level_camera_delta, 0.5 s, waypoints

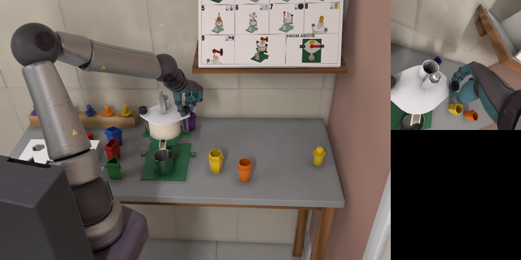R -72 756 1101, -1 100 -2, 52 2 85, 23, tips 14 27 125, 24 65 125, 6 65 125, -10 40 65, -21 39 59. Base. Camera 952, -3 61 79, 100 5 0

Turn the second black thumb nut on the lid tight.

R500496502501625498483t503516496i499493498m500493498r500500495l501500495 B500500500
